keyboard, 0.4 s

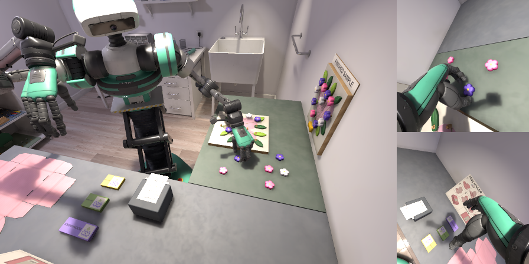R -380 276 408, 0 100 0, 19 0 -98, 96, tips 15 -12 123, 21 106 124, 4 106 125, -13 107 122, -28 104 102. L 143 634 567, -1 100 0, -41 0 91, 43, tips 15 -18 124, 24 -76 126, 7 -76 126, -10 -41 66, -22 -39 60. Base. Camera 667, -4 65 76, 100 7 0

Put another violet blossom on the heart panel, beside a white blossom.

L> a1 f12 x13 thumb 1 -6 -1 index 0 8 0 middle 1 9 0
